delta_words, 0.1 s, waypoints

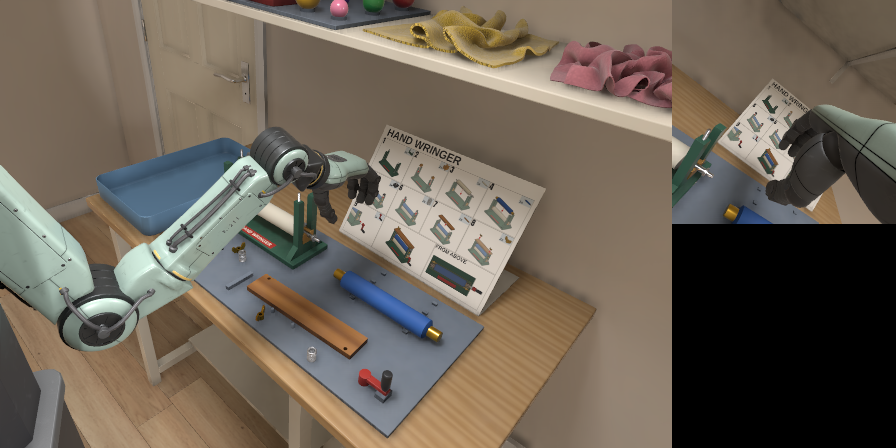R 46 493 799, 22 94 25, 62 -33 71, 53, tips 20 20 149, 27 92 150, 5 92 150, -17 93 145. Base. Camera 713, 3 56 83, 100 -6 0

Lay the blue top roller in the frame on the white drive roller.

R right 44 down 47 near 40 tipnear 1 close 1t500500500i500500500m500500500r500500500 B500500500
